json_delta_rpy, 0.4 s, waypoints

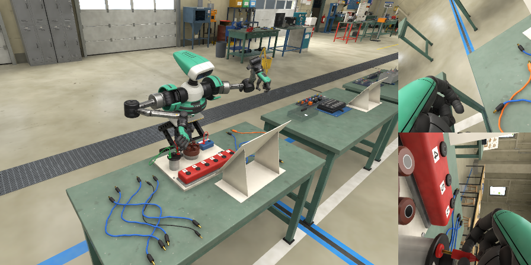R 502 -429 137, 9 -76 -64, 99 2 11, 0, tips 17 35 106, 19 56 108, 6 45 63, -10 43 56, -22 42 51. L 466 330 324, -1 -1 -100, -99 -14 1, 16, tips 18 -25 106, 17 -68 108, 6 -44 74, -10 -40 66, -21 -39 60. Base. Camera 1496 -1105 917, -67 56 -48, 63 78 4

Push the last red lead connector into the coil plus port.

{"right": {"position": {"x": 0.3, "y": 2.9, "z": -3.6}, "rotation": {"roll": 0.0, "pitch": 0.1, "yaw": 0.0}, "thumb": {"thumb_x": 1.8, "thumb_y": 9.1, "thumb_z": -4.0}, "index": {"index_x": 2.0, "index_y": -8.0, "index_z": -5.0}, "middle": {"middle_x": 0.0, "middle_y": -0.2, "middle_z": 0.7}, "ring": {"ring_x": -0.1, "ring_y": 0.2, "ring_z": -0.4}, "little": {"little_x": 0.4, "little_y": 0.1, "little_z": 0.2}}, "left": {"position": {"x": 0.2, "y": -0.1, "z": -0.1}, "grip": 0.17, "thumb": {"thumb_x": -0.1, "thumb_y": -0.3, "thumb_z": 0.0}, "index": {"index_x": 0.0, "index_y": -0.1, "index_z": 0.0}, "middle": {"middle_x": 0.0, "middle_y": 0.1, "middle_z": 0.3}, "ring": {"ring_x": 0.0, "ring_y": 0.0, "ring_z": 0.1}, "little": {"little_x": 0.6, "little_y": -0.1, "little_z": -0.8}}}
